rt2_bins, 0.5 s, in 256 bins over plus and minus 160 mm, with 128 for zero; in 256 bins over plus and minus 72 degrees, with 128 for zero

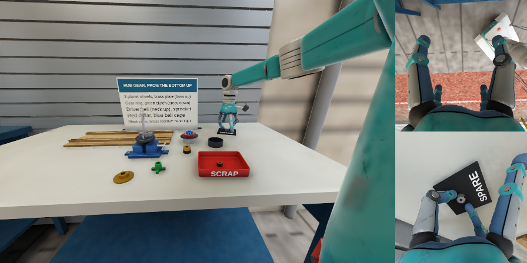R 488 -639 24, 0 1 -100, 70 71 1, 26, tips 0 -20 123, 95 0 110, 0 20 123, -96 0 109. L 471 249 131, 0 0 -100, 0 -100 0, 126, tips 0 73 123, 73 0 123, 0 -73 123, -73 0 123. Base. Head -46 18. Camera 142 -67 216, 66 -68 -32, -72 -70 0

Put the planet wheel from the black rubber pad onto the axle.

0 128 128 125 128 128 128 218 128 131 128 128 128 128 128 125 128 128 128 128 128 128 128 128 128 128 0 128 128 128 128 128 128 128 128 128 128 128 128 128 128 128 128 128
